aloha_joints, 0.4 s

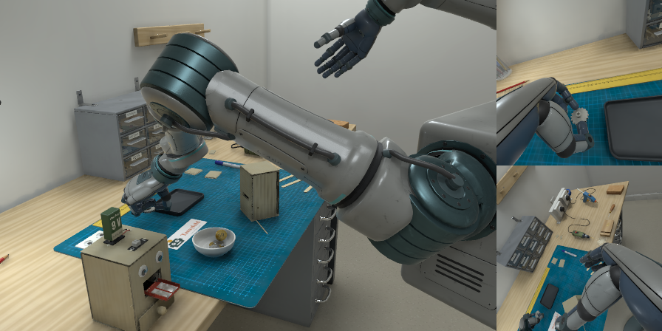R joints 148 58 72 116 77 85 -64, 503 -94 356, 41 76 -51, 57 -65 -50, 93, tips 15 -10 122, 21 103 119, 4 105 123, -13 105 119, -28 101 98. L joints 129 36 29 94 60 54 -74, 662 269 28, 24 -21 -95, -63 -77 1, 7, tips 18 -28 104, 18 -67 105, 7 -33 77, -8 -29 70, -17 -31 62. Torso joints 648. Camera -146 610 453, 74 -57 -35, -62 -79 -1
[2.249, 0.629, 0.509, 1.641, 1.045, 0.938, -1.295, 0.08, 0.018, -0.028, 0.104, 0.018, -0.067, 0.105, 0.007, -0.033, 0.077, -0.008, -0.029, 0.070, -0.017, -0.031, 0.062, 2.586, 1.007, 1.256, 2.029, 1.351, 1.476, -1.122, 1.00, 0.015, -0.010, 0.122, 0.021, 0.103, 0.119, 0.004, 0.105, 0.123, -0.013, 0.105, 0.119, -0.028, 0.101, 0.098, 0.648]

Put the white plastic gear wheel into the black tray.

[2.176, 0.496, 0.611, 1.495, 1.197, 1.029, -1.333, 0.04, 0.018, -0.029, 0.103, 0.018, -0.064, 0.103, 0.006, -0.033, 0.077, -0.008, -0.029, 0.068, -0.016, -0.031, 0.062, 2.586, 1.007, 1.256, 2.029, 1.351, 1.476, -1.122, 1.00, 0.015, -0.010, 0.122, 0.021, 0.103, 0.119, 0.004, 0.105, 0.123, -0.013, 0.105, 0.119, -0.028, 0.101, 0.098, 0.648]
